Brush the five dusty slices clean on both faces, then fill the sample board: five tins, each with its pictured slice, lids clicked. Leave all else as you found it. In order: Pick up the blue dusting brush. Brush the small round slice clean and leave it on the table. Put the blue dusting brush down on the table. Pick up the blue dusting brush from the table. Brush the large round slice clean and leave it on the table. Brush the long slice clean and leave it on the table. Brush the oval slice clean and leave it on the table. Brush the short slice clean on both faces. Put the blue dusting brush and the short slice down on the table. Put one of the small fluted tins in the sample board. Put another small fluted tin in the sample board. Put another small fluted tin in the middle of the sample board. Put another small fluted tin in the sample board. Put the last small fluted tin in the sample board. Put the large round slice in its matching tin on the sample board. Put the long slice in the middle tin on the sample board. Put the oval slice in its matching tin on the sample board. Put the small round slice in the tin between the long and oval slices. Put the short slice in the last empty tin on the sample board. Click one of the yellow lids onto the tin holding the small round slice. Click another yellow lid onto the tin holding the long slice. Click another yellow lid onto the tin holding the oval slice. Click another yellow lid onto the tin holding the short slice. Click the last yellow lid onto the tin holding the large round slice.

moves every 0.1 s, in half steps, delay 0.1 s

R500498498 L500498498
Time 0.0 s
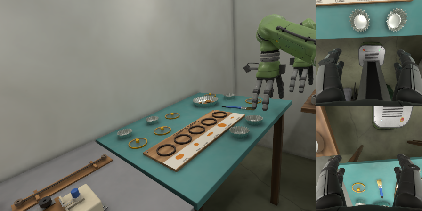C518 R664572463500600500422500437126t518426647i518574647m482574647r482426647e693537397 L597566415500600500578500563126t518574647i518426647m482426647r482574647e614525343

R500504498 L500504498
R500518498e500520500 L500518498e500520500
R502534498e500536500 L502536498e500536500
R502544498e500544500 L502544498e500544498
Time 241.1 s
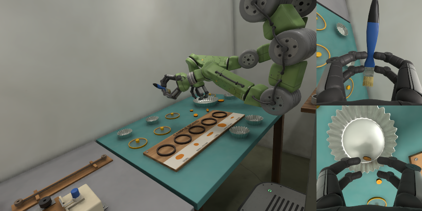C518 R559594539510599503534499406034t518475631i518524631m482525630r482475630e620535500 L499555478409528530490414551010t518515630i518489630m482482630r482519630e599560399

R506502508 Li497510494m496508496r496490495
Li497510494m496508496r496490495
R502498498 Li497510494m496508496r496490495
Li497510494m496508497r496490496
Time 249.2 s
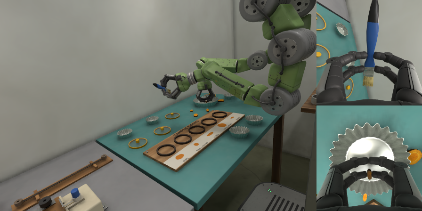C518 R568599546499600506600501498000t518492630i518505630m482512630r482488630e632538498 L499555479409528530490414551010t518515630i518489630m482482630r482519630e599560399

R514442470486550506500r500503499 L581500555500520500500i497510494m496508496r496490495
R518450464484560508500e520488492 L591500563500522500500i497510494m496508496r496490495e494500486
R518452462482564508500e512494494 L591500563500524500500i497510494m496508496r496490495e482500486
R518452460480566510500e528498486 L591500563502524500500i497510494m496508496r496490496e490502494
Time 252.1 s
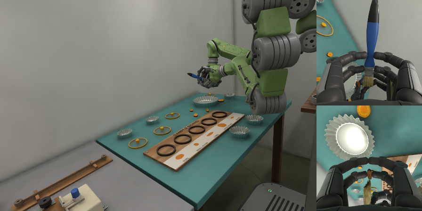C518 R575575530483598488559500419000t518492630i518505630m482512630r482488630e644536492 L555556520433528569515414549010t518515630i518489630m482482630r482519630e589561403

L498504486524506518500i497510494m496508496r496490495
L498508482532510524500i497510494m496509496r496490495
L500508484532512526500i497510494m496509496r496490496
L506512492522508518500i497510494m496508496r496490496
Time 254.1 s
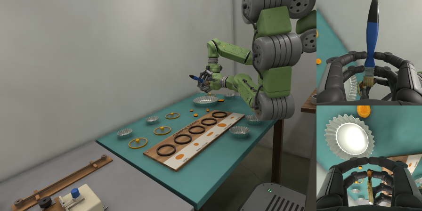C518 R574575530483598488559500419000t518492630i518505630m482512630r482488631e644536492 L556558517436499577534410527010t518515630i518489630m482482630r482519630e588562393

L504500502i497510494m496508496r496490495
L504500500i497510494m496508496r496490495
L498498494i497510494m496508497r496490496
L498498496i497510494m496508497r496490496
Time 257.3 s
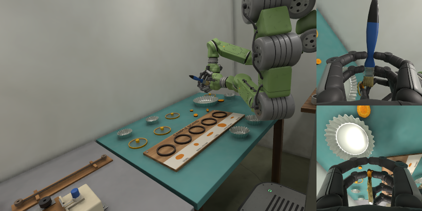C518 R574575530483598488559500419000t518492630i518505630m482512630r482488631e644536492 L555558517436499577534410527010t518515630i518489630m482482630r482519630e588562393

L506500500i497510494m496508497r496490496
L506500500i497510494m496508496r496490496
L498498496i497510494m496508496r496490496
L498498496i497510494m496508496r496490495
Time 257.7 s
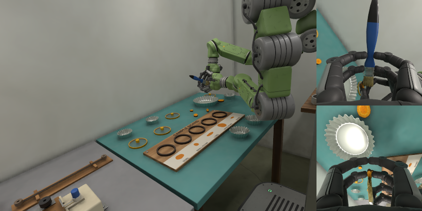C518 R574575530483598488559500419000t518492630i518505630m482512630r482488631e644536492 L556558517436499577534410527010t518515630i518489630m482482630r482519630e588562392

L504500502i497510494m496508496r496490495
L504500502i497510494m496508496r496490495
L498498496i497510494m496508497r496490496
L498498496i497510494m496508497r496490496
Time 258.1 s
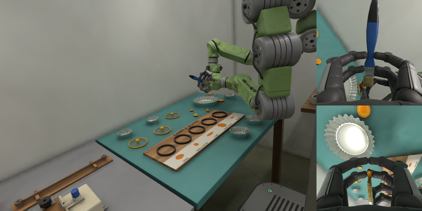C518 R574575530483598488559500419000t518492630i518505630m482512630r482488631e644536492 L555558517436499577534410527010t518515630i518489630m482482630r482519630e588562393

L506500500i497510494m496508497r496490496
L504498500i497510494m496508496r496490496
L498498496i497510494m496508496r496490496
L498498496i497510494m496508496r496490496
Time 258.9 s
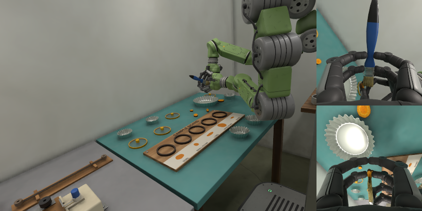C518 R574575530483598488559500419000t518492630i518505630m482512630r482488631e644536492 L556558517436499577534410527010t518515630i518489630m482482630r482519630e588562393

L498486502480486484500i497510494m496508497r496490496
L504484508472482476500i497510494m496508496r496490496
Rt500502500i500497499 L506486510470484476500i497510494m496508496r496490496
L506488506480490484500i497510494m496508496r496490496
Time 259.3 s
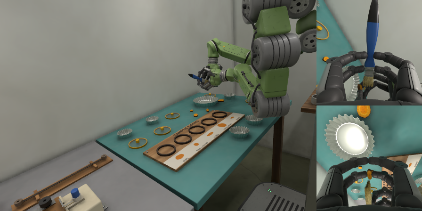C518 R574575530483598488559500419000t518492630i518505630m482512630r482488631e644536492 L555556518430518569520412542010t518515630i518489630m482482630r482519630e588562398

Rt500502499 Li497510494m496508496r496490496
L500498498498498498500i497510494m496508496r496490496
L500498498i497510494m496508497r496490496
Li497510494m496508497r496490496
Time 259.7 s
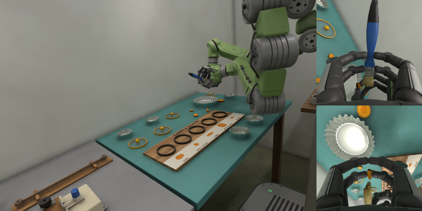C518 R575575530483598488559500419000t518492630i518505630m482512630r482488631e644536492 L555556518429526566513414549010t518515630i518489630m482482630r482519630e589562404

Li497510494m496508497r496490496
L498500494508504506500i497510494m496508496r496490496
Rt500501499i500498499 L488500482524514520500i497510494m496508496r496490496
L480512472538518524500i497510494m496508496r496490496
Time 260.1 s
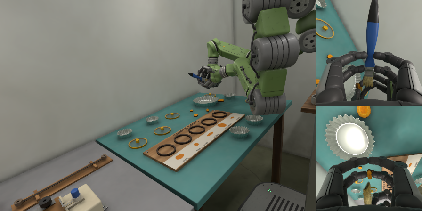C518 R575575530483598488559500419000t518492630i518505630m482512630r482488631e644536492 L555556518430521568517412545010t518515630i518489630m482482630r482519630e589562403

L480536472542516509500i497510494m496508496r496490496
L482562476540512488500i497510494m496508496r496490496
L482580482538506470500i497510494m496508496r496490496
L490582490532502464500i497510494m496508497r496490496
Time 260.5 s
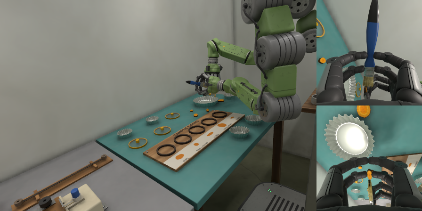C518 R574574529483598488559500419000t518492630i518505630m482512630r482488631e644536492 L550564513436499577521404517010t518515630i518489630m482482630r482519630e590562389

L508560506522500472500i497510494m496508497r496490496
L524534518514500484500i497510494m496508497r496490496
L532512522i497510494m496508496r496490496
L524500516i497510494m496508496r496490496
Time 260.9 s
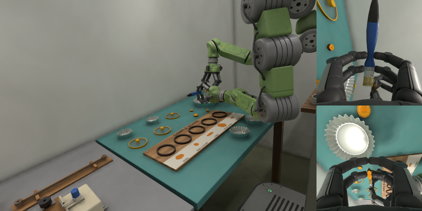C518 R574575530483598488559500419000t518492630i518505630m482512630r482488631e644536492 L552575515436498577505400502010t518515630i518489630m482482630r482519630e590563390

L502492500i497510494m496508496r496490496
L490492490i497510494m496508496r496490496
L502498498i497510494m496509496r496490496
L512502508i497510494m496509496r496490496
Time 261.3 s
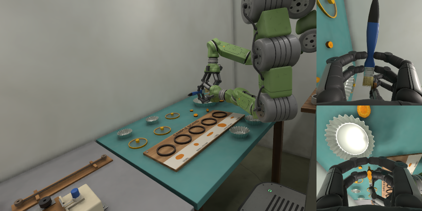C518 R574574530483598488559500419000t518492630i518505630m482512630r482488630e644536492 L553575515436498577505400502010t518515630i518489630m482482630r482519630e589563391

L500496498i497510494m496509496r496490496
L490494490i497510494m496509496r496490496
L504498500i497510494m496509496r496490496
L512502508i497510494m496509496r496490496
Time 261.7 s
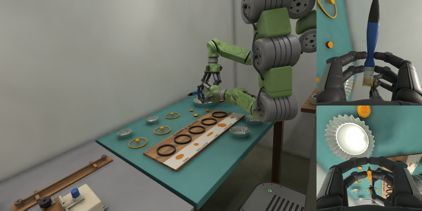C518 R574575530483598488559500419000t518492630i518505630m482512630r482488630e644536492 L553574515436499577505400502010t518515630i518489630m482482630r482519630e589563391

L500498498i497510494m496509496r496490496
L490496490i497510494m496509496r496490496
L502498500i497510494m496509496r496490496
L512502506i497510494m496509496r496490496
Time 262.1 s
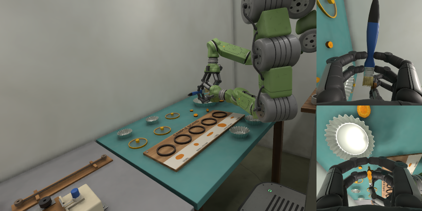C518 R574575530483598488559500419000t518492630i518505630m482512630r482488630e644536492 L553575515436499577505400502010t518515630i518489630m482482630r482519630e589563391

L500496496i497510494m496509496r496490496
L490494490i497510494m496509496r496490496
L504500500i497510494m496509496r496490496
L514504508i497510494m496509496r496490496
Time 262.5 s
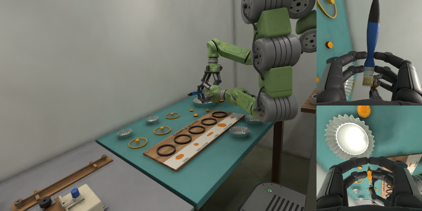C518 R574574530483598488559500419000t518492630i518505630m482512630r482488630e644536492 L553574515436498577505400502010t518515630i518489630m482482630r482519630e589563391

L500498498i497510494m496509496r496490496
L488494490i497510494m496509496r496490495
L502498500i497510494m496509496r496490496
L514502508i497510494m496509496r496490496
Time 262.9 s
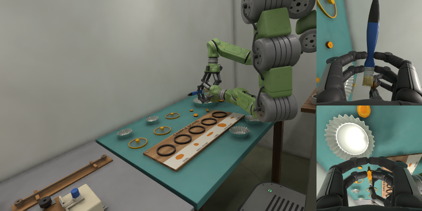C518 R574575530483598488559500419000t518492630i518505630m482512630r482488630e644536492 L553574515436499577505400502010t518515630i518489630m482482630r482519630e589563391

L500498498i497510494m496509496r496490496
L490496490i497510494m496509496r496490495
L502500498i497510494m496509496r496490495
L512502506i497510494m496509496r496490495
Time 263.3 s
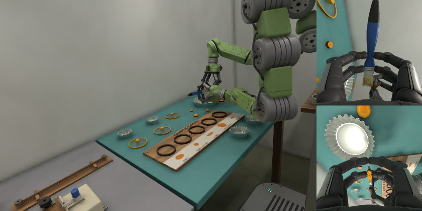C518 R574575530483598488559500419000t518492630i518505630m482512630r482488630e644536492 L553575515436498577505400502010t518515630i518489630m482482630r482519630e589563391

L500496498i497510494m496509496r496490496
L484502486496500494500i497510494m496509496r496490496
Rt500502499 L484526484486500482500i497510494m496509496r496490496
L492540488482500476500i497510494m496509496r496490495
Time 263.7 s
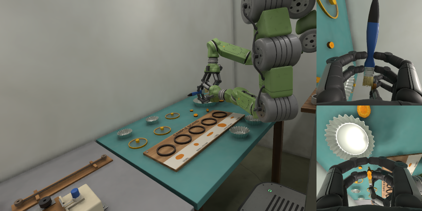C518 R575575530483598488559500419000t518492630i518505630m482512630r482488630e644536492 L552576515436502577502400504010t518515630i518489630m482482630r482519630e589563391

L500530494486500484500i497510494m496509496r496490495
L502514496494500492500i497510494m496509496r496490495
Li497510494m496509496r496490495
Li497510494m496509496r496490495
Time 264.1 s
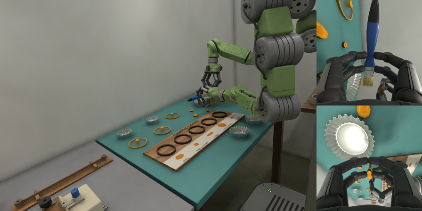C518 R574575530483598488559500419000t518492630i518505630m482512630r482488630e644536492 L551582513437515576491401512010t518515630i518489630m482482630r482519630e590562389

Li497510494m496509496r496490495
Li497510494m496509496r496490495
L490498490i497510494m496509496r496490495
L462498468i497510494m496509496r496490495
L445490453496500502500i497510494m496509496r496490495
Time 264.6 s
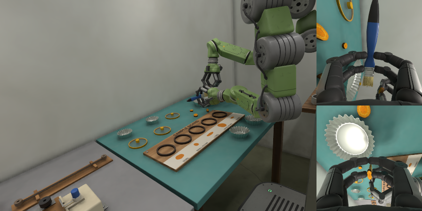C518 R574575530483598488559500419000t518492630i518505630m482512630r482488630e644536492 L550582512437515576491401512010t518515630i518489630m482482630r482519630e590562389

L454474461488500508500i496510494m496509496r496490496
R514506498502496498500t500501499 L474454482482500514500i496510494m496509496r496490496
R542524497508484492500 L492438502476500516500i496510494m496509496r496490495
R568540495514472488500 L504430514472500518500i496510494m496509496r496490495
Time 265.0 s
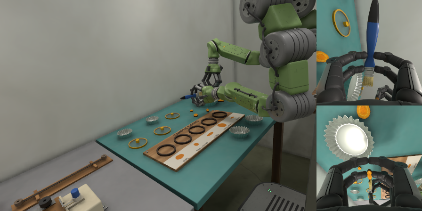C518 R576576530484598489561501421000t518492630i518505630m482512630r482488630e644536492 L541575506436518575497402522010t518515630i518489630m482482630r482519630e595560383

R580546493516468486500 L510428516472502520500i496510494m496509496r496490495
R582546493516466486500 L510430514472502520500i496510494m496509496r496490495
R580546493514466486500 L508430514470502520500i496510494m496509496r496490495
R576548493514470486500 L508438514474502516500i496510494m496509496r496490495
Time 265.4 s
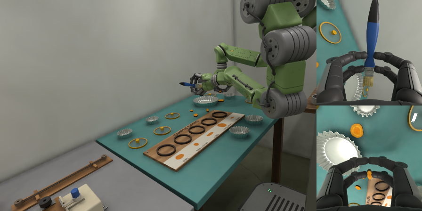C518 R593585529495600497578502437000t518492630i518505630m482512630r482488630e654538485 L542561509434525571510409541010t518515630i518489630m482482630r482519630e593559388

R566552495512474488500 L504466508i496510494m496509496r496490495
R548558495510480490500 L502490502496500502500i496510494m496509496r496490495
R526566496 Li496510494m496509496r496490496
R508564498t500502499 Li496510494m496509496r496490496
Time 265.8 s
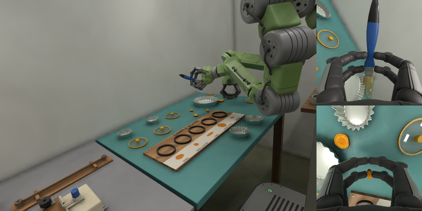C518 R605597528502600505587500451000t518492630i518505630m482512630r482488630e663541477 L543555511433528569515414549010t518515630i518489630m482482630r482519630e592558394

R500548500 Li496510494m496509496r496490495
R500526498 Li496510494m496509496r496490495
R500510498 Li496510494m496509496r496490495
Li496510494m496509496r496490495
